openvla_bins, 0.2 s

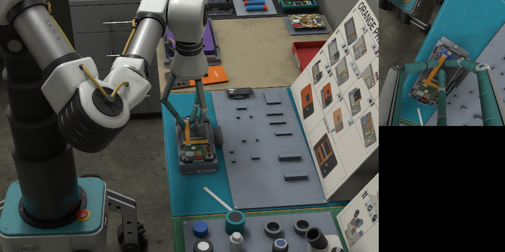R 0 -8 1496, 0 78 62, 100 -6 7, 15, tips 0 -14 199, 12 7 199, -12 7 199. Base. Camera 958, 0 -78 -62

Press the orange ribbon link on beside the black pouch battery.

128 127 127 128 128 128 24 128 128 128 128 128 128 128 128 128 128 128 128
